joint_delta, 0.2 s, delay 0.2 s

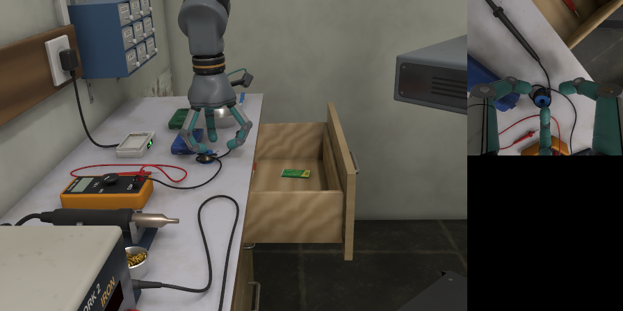R joints -48 60 91 -8 34 -112, 425 407 210, 0 0 -100, -88 48 0, 47, tips 0 -32 133, 27 16 133, -27 16 133. Torso joints 541. Camera -267 898 552, 73 -56 -39, -63 -77 -7

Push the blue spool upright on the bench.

R495508491500501505500t500500500i501500500m500500500
